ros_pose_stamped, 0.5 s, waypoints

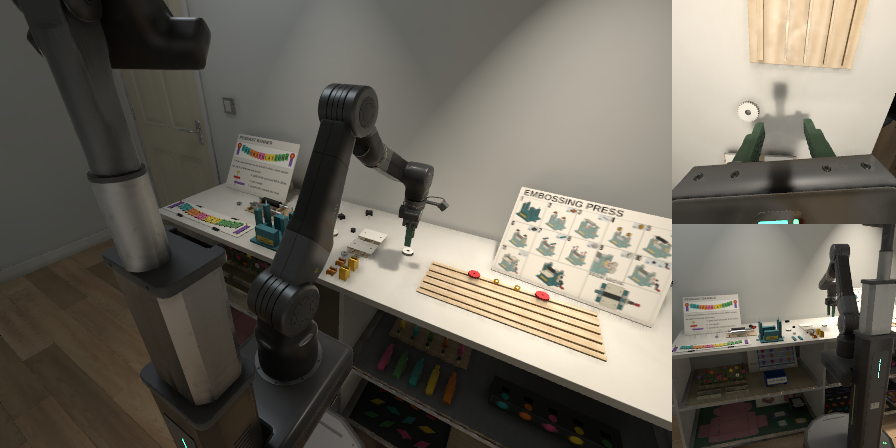R 571 -118 110, 0 0 -100, -99 -15 0, 51. Base. Camera -312 -354 654, 75 45 -49, 52 -86 1
pose: {position: {x: 0.5712, y: -0.1177, z: 0.1103}, orientation: {x: -0.759, y: 0.651, z: 0.001, w: 0.003}}
gripper: {position: 0.0513}
base: {forward: 0.0000, left: 0.0000, turn_left: 0.000}

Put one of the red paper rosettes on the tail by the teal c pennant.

pose: {position: {x: 0.6069, y: -0.3093, z: 0.0681}, orientation: {x: -0.711, y: 0.703, z: 0.000, w: -0.001}}
base: {forward: 0.0000, left: -0.0001, turn_left: 0.000}
